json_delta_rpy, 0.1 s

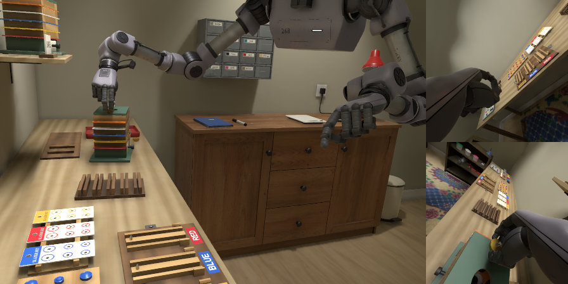R 568 -428 190, -1 -1 -100, 62 79 -1, 22, tips 15 28 124, 22 65 125, 5 65 125, -11 40 63, -27 37 57. L 472 387 220, 43 30 -85, -90 25 -36, 0, tips 32 -78 94, 26 -110 121, 5 -40 64, -11 -38 59, -27 -36 54. Base. Camera 1123 659 396, -68 -69 -26, -72 69 5

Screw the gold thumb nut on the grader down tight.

{"right": {"position": {"x": 0.4, "y": 0.2, "z": -0.3}, "rotation": {"roll": -0.1, "pitch": 0.2, "yaw": -11.8}, "grip": 0.07, "thumb": {"thumb_x": 0.2, "thumb_y": 2.1, "thumb_z": -0.6}, "middle": {"middle_x": 0.0, "middle_y": -1.4, "middle_z": -0.5}}}
